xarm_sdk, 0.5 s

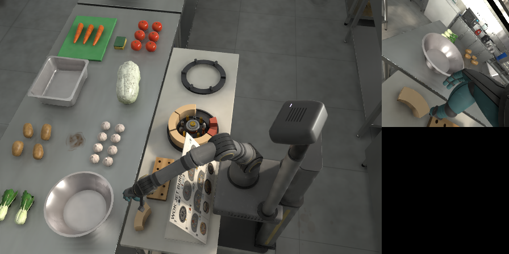R 505 235 198, -14 2 -99, 97 -17 -14, 55, tips 13 5 104, 17 73 105, 3 73 105. Base. Camera 161 716 1560, 11 -55 -83, -98 -18 -1
arm.set_servo_cartesian([505.3, 234.7, 198.0, -171.8, 0.1, 79.9])
arm.set_gripper_position(582)
arm.move_thumb(12.8, 5.3, 104.5)
arm.move_index(17.5, 73.0, 105.3)
arm.move_middle(3.0, 73.2, 105.2)
base.move(0.0, 0.0, 0.0)

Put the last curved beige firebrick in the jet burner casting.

arm.set_servo_cartesian([501.1, 243.2, 127.2, -171.8, 0.2, 80.4])
arm.set_gripper_position(585)
arm.move_thumb(12.9, 4.6, 104.4)
arm.move_index(17.4, 73.2, 105.3)
arm.move_middle(3.0, 73.4, 105.2)
